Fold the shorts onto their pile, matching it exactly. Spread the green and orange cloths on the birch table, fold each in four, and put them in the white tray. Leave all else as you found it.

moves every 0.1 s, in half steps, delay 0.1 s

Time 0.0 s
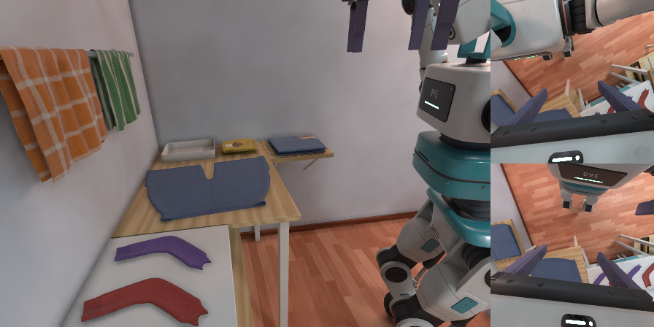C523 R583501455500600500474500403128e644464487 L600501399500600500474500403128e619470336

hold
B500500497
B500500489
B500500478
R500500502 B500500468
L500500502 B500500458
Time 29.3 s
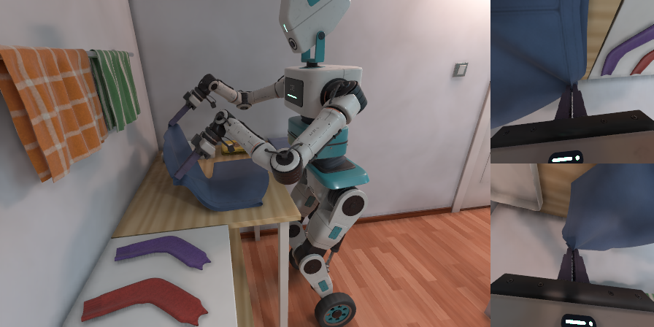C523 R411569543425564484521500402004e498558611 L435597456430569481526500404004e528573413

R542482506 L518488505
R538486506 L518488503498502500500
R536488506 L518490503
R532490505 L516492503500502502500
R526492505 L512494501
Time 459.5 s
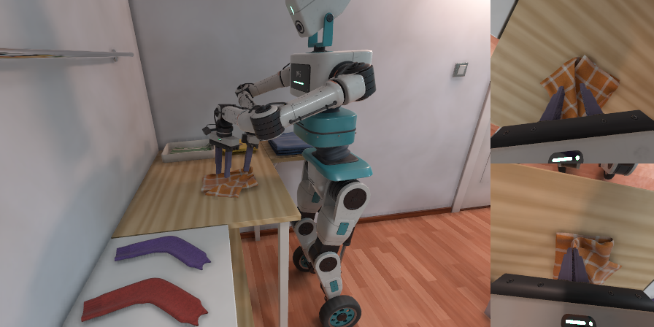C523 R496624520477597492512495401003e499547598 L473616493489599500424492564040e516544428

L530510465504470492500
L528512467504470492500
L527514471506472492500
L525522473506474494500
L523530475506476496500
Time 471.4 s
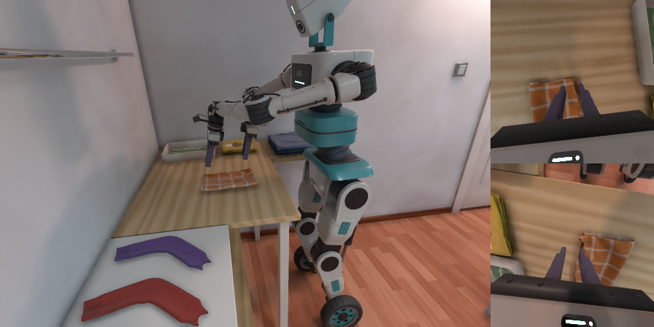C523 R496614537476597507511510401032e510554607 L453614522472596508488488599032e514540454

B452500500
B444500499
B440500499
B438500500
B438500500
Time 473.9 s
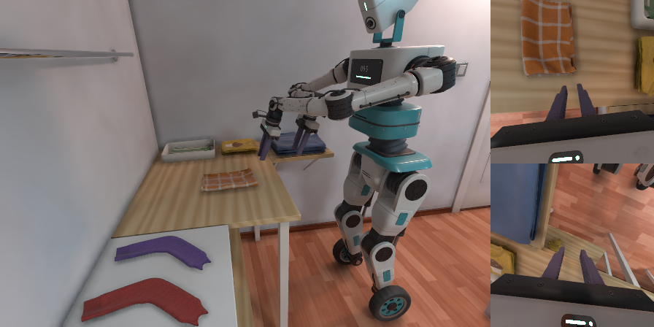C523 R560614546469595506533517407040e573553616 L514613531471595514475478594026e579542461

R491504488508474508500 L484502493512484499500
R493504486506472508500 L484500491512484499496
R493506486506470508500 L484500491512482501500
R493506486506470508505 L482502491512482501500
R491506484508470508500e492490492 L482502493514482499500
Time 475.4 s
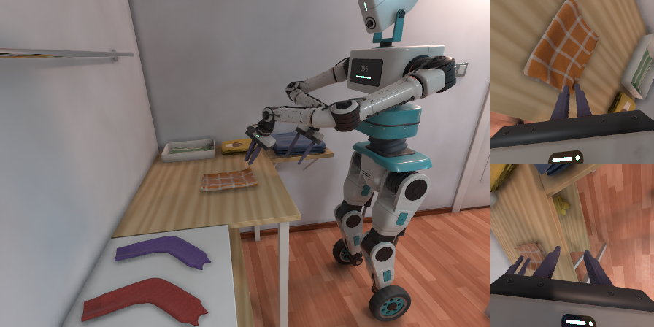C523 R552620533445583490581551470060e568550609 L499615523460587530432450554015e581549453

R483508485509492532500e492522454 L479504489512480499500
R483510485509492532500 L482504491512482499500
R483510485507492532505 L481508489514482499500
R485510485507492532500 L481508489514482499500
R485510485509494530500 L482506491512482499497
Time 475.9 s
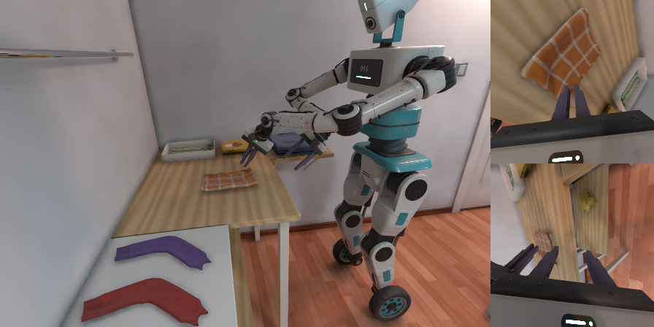C523 R548623528423563490564575482068e567557598 L493616520455583533424445534012e583552452

R483510483509494530500 L482508491512482499500
R485512483507492530505 L482510491512482501496
R487512485507492528500e521536481 L482508491512484501500
R487512487507494526500e528542491 L484508491512484499500
R487512487507494524500e528540493 L486508493510484500500
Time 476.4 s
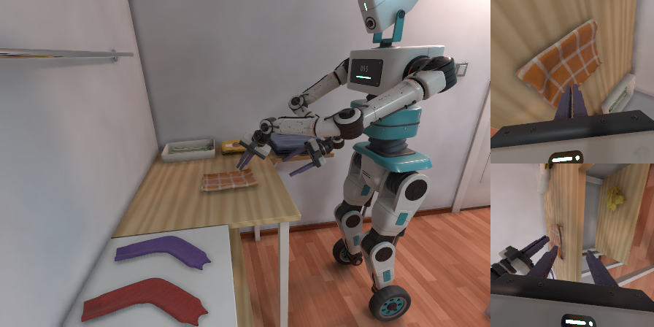C523 R544626523409539489540591492073e571566589 L488618517449579534419442514006e584555452

R487510485507492524505e528536493 L486510493510486500495
R489510484505492524500e528532493 L486508493510486500500
R491510486505494522500e528532495 L486506493508486500500
R491510488505496520500e528530497 L486506493508488500500
R492508490505496516500e526524497 L490508492508490500500
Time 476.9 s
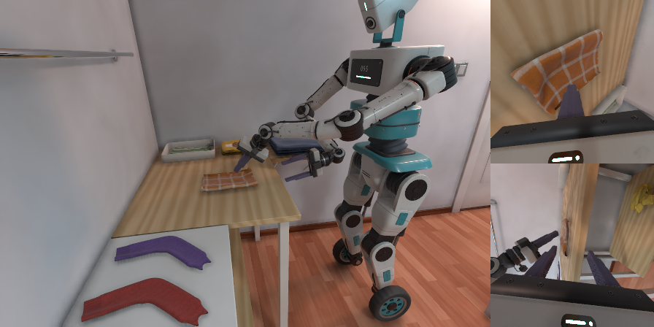C523 R540629519403518485518598499078e579576586 L484621515445576534418442496000e585557453

R496504494502496510500e514512499
R500502498502498504503 L498500500
hold
R500500500500500498500
hold
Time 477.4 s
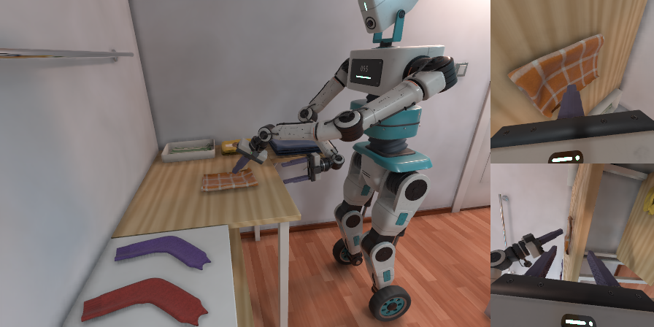C523 R539630518402510483510599502078e582579586 L482622514443575534418443491000e585558454

R498500502
hold
R500500500
hold
hold
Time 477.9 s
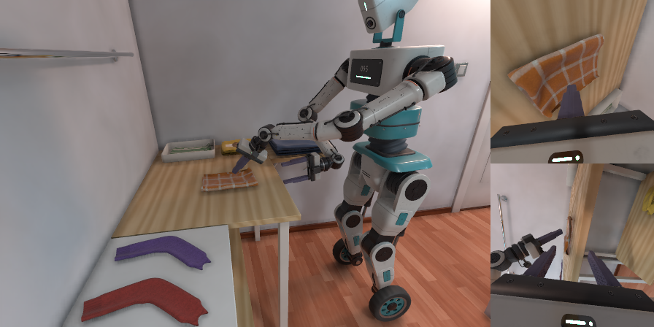C523 R539630518402511483511599502081e582579586 L482622514444575534418443491000e585557454

hold
hold
hold
R498502500
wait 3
L500512500
L500524500
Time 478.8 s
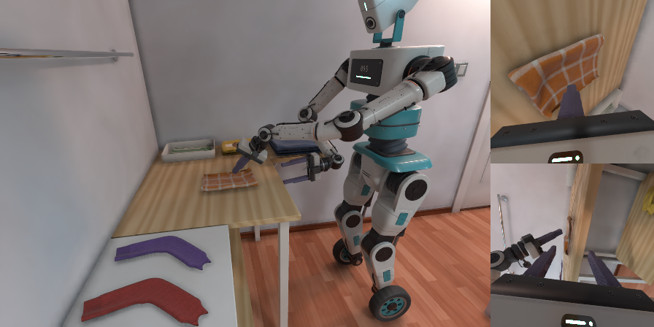C523 R539630518402511483511599502081e582579586 L482622514443575534419443491000e585557454

L500526500
L500522500
L500520500
L500518500
L500512500
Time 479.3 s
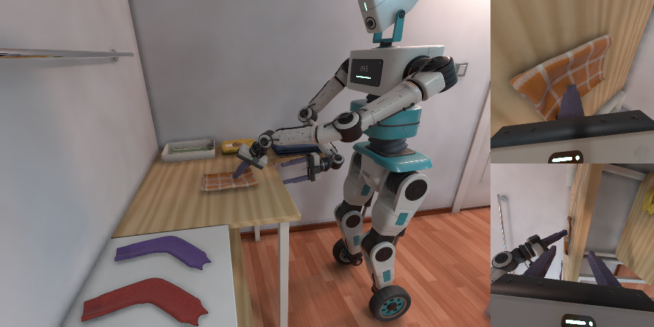C523 R539630518402511483511599502081e582579586 L482628514444575534418443491000e586559457

L500508500
hold
hold
L504502500
L508502500500498498500
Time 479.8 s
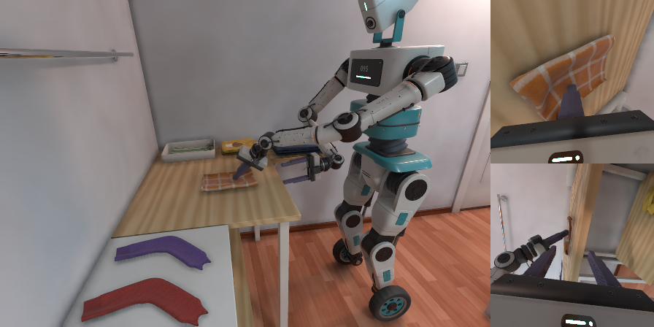C523 R539630518402511483511599502081e582579586 L483630514443575534419443491000e586560459

L512502499500498494500
L516504501500500492500
L522502503502500492500
L526502503502500490500
L528504501500500490500e499496484
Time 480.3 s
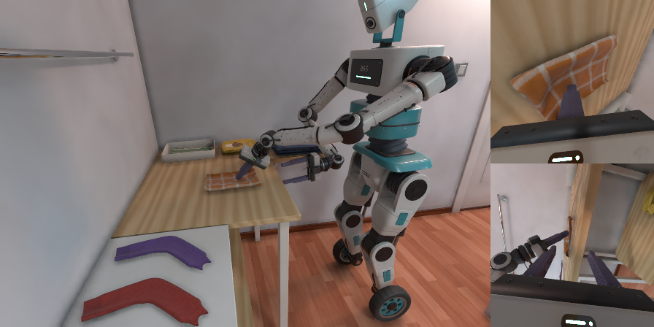C523 R539630518402511483511599502081e582579586 L487630514447578534416447490000e586560456

L530502503499500488500e499496484
L532504503501500488500e499500486
L532504505501500488500
L530504505499500488500
L526504503499500488500
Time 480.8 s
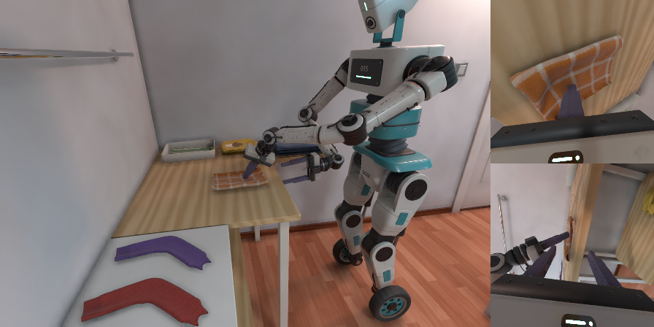C523 R539630518402511483511599502081e582579586 L495630515455582535411456489000e587560451

L516502501
L506502500
hold
hold
L506502502500500496500
L512502501500500494500
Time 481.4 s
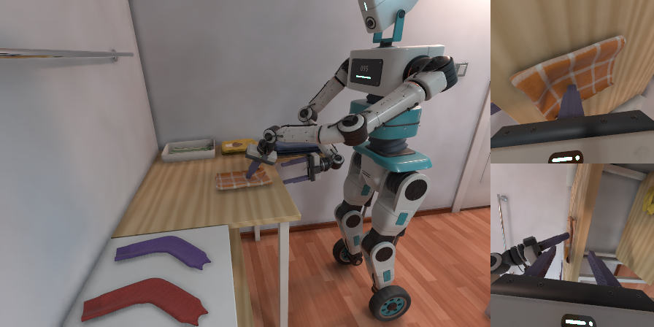C523 R539630518402511483511599502081e582579586 L498630516459584535409460489000e587560450

L518502503502500494500
L522504503502500492500
L526504503500500490500
L530504503499500488500
L532504503501500486500
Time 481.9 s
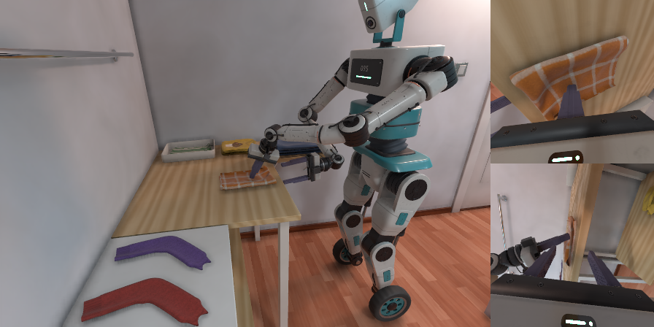C523 R539630518402511483511599502081e582579586 L503630516464587535407466489000e587560449

L534504502501500486500
L534504504501500488500
L534504504499500488500
L532504505499500486500
L532504503499500486500
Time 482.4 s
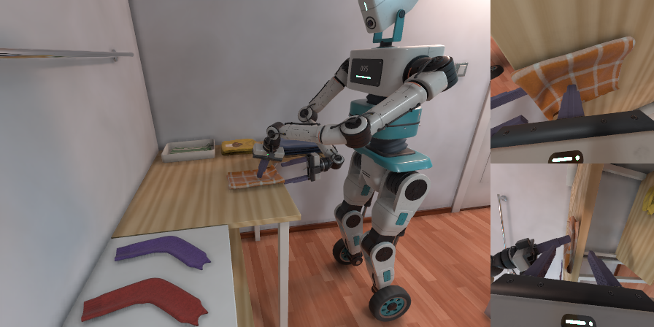C523 R539630518402511483511599502081e582579586 L512630517474590536403477489000e588561447

L530504503501500488500
L528504503502500490500
L532504505500500490500
L534504504500500492500
L528504503500500492500
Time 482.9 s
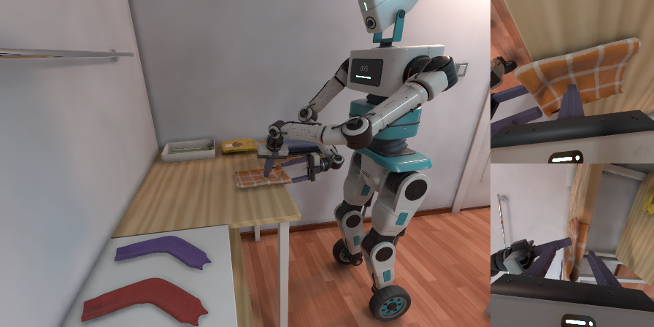C523 R539630518402511483511599502081e582579586 L520631518483592536402487488000e589562446

L518504501
L512504501500500496500
L508504502500500496500
hold
hold
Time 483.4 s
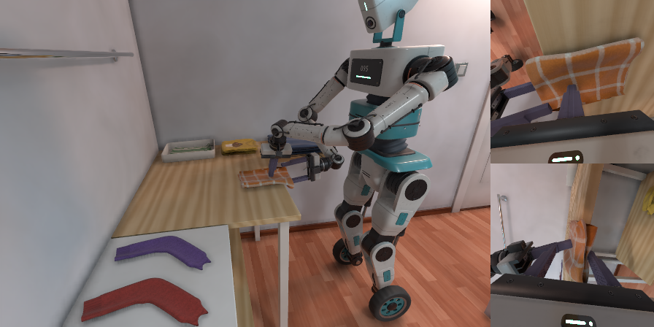C523 R539630518402511483511599502081e582579586 L525631519487592536401491488000e590562445

hold
R500498500500500502493
R498496500500500502485e508508508
R498494500e511510512
R500494500498500502475e508508510
R500494500498500504500e510508508
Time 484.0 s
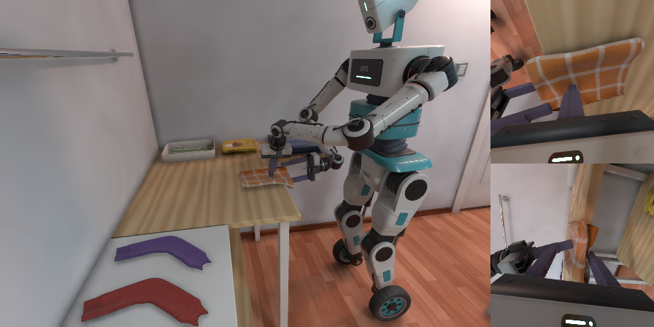C523 R539629518402510483510600502068e583580587 L525631519488592536401491488000e589562445

R500494500500500504492e510508506
R500494502500500504500
R500494500498500504500
R500498500
R500500500500500502500
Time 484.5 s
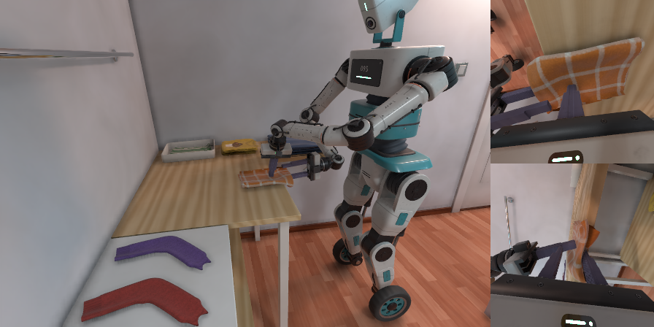C523 R539628518402506483506600501048e585582588 L525631519488592536401491488000e589563445

hold
hold
hold
R498502500500500500497
R498504500
R500506500
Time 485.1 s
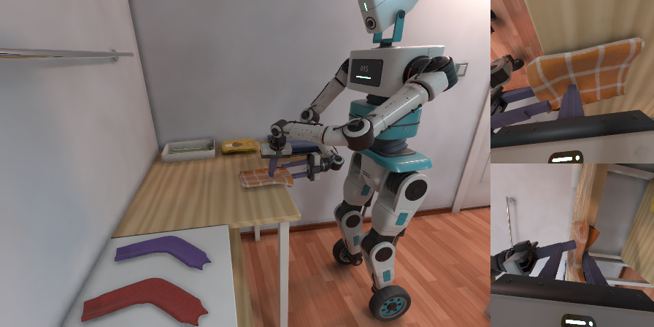C523 R539628518402505483505600501048e585582588 L525631519488592536401491488000e589563445

R500506500
R500508500500500500497
R500508500
R500508500500500500497
R500508498
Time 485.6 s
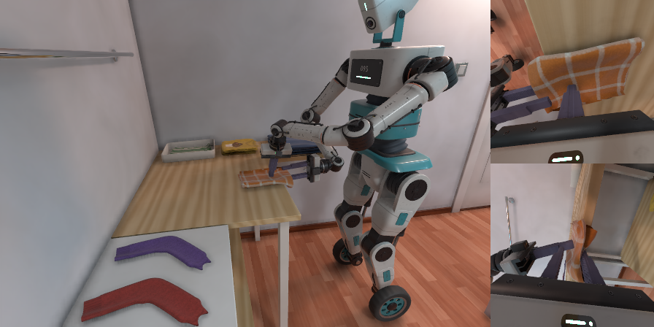C523 R539630518402505483505600501039e586583588 L525631519488592536401491488000e589563445

R500508498500500500497
R500506500
R500506500500500498497
R500506500
R500504500500500500497
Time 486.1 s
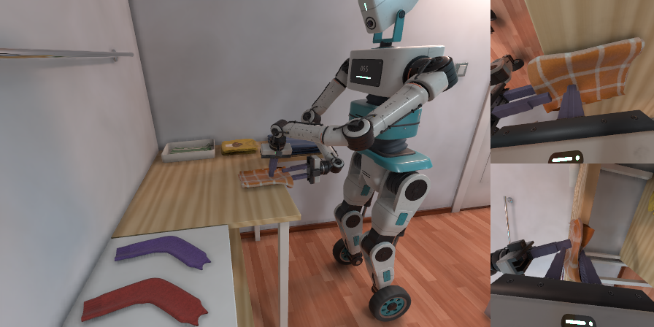C523 R539632518402506483506600501033e587583587 L525631519488592536401491488000e589563445

R500504500
R500504502500500500497
hold
R500502500500500500497
hold
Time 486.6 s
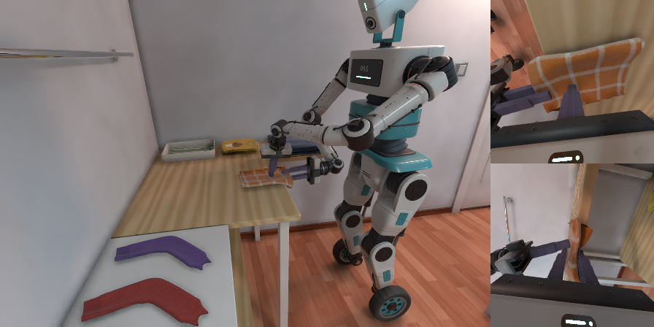C523 R539632518402505483505600501024e587584587 L525631519488592536401491488000e589563445

R500500500500500500497
hold
R500500500500500500497
R500500500
R500500500500500500497
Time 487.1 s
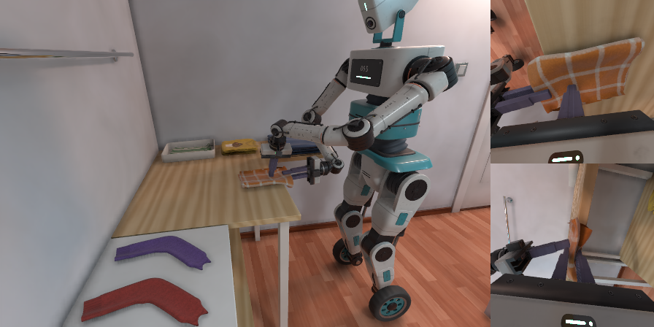C523 R539633518402505483505600501018e587584587 L525631519488592536401491488000e589563445

hold
R500500500500500500497
hold
R500500500500500500497
hold
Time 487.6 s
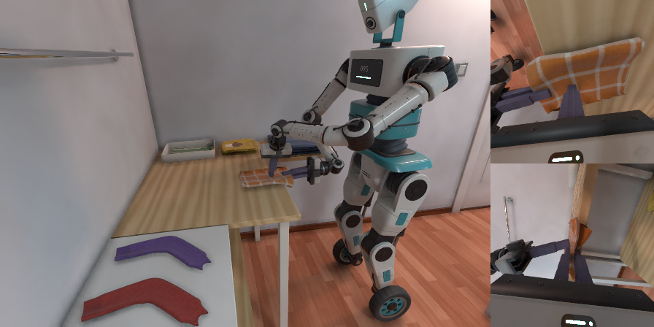C523 R539632518402505483505600501007e587584587 L525631519488592536401491488000e589563445

R500500500500500500497
hold
hold
L500500500
L500482500
R498502500500500500507 L500462498
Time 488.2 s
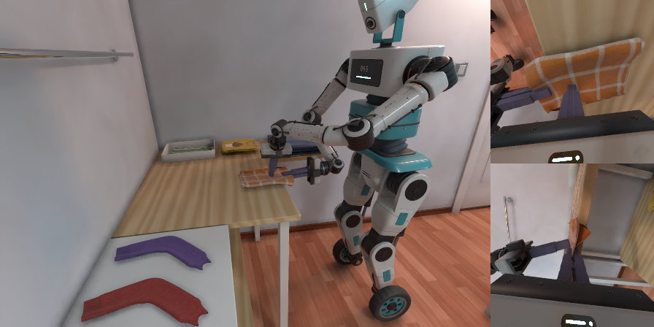C523 R539632518402505483505600501004e587584587 L525630519488593536401492488000e589563445

L498450496500500502500e491476482
R500500500 L498452490498500502510
L499452476494500504500
L498454458494500506525
L499454442494500506500
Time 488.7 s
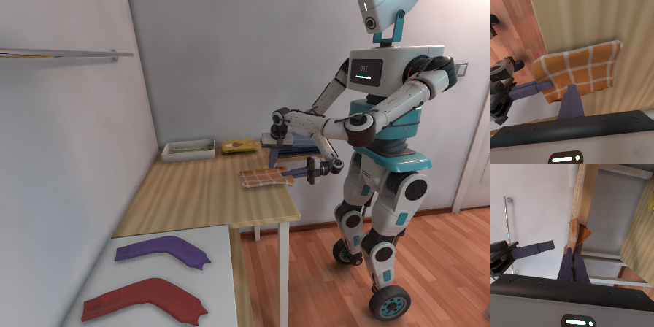C523 R539633518402505483505600501005e587584587 L525617515485593533401488488000e588557440

R502498500500500498500 L501454432492498506540
R512490501502500492500 L503456430492498508500
R522482503503500486500 L503458432492498510515
R520478501503500482500 L503458434491498512500
R510474502503500480500 L503458434491496512505
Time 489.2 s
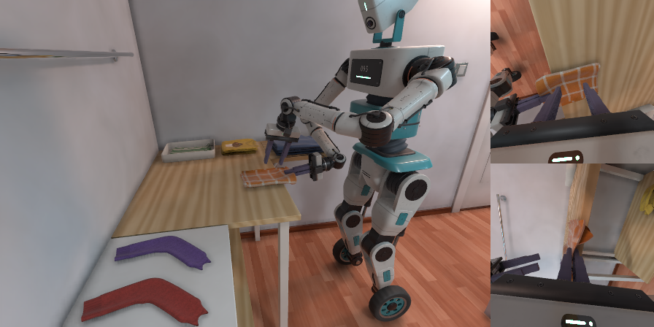C523 R542630519402514483514599502005e586582589 L526605496476593526403478488055e592552425

R504472502503500476500 L505460434491496512500
R500468500505500476500e473470519 L505460434491496514500
R496466498505500476500 L507462434491496514500
R494464500505502474500 L507466434491496512500
R494462500505502472500 L507468436491496512500
